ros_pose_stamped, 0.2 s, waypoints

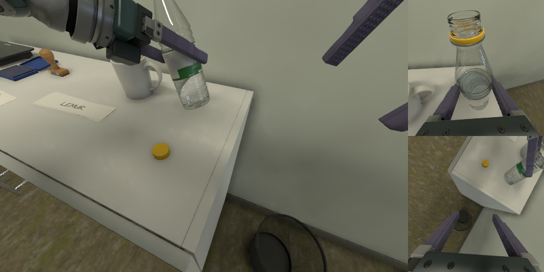R 347 -51 168, 0 28 -96, 90 41 13, 80. L 447 181 115, 74 -41 -53, -25 -90 36, 62. Camera 173 31 230, 63 26 -73, 39 -92 0
right_pose: {position: {x: 0.3473, y: -0.0514, z: 0.1680}, orientation: {x: -0.528, y: -0.837, z: -0.123, w: 0.075}}
right_gripper: {position: 0.0800}
left_pose: {position: {x: 0.4467, y: 0.1807, z: 0.1152}, orientation: {x: 0.875, y: -0.032, z: 0.431, w: 0.220}}
left_gripper: {position: 0.0617}

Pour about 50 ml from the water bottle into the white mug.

right_pose: {position: {x: 0.3479, y: -0.0517, z: 0.1684}, orientation: {x: -0.528, y: -0.837, z: -0.122, w: 0.074}}
left_pose: {position: {x: 0.4249, y: 0.1967, z: 0.1140}, orientation: {x: 0.862, y: -0.012, z: 0.412, w: 0.295}}
left_gripper: {position: 0.0541}
